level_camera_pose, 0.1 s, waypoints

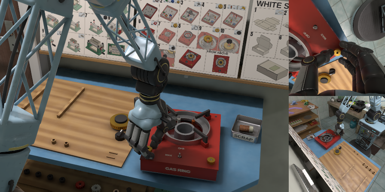R 15 761 879, 0 100 -1, -77 -1 -64, 19, tips 0 -20 175, 30 15 177, 0 22 178, -30 17 177. Camera 857, 0 55 84, 100 0 0
R504690470500600499423499436019t500500500i500500500m500500500r500500500

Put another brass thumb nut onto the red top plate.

R504690470500600499423499436004t500505498m500493497
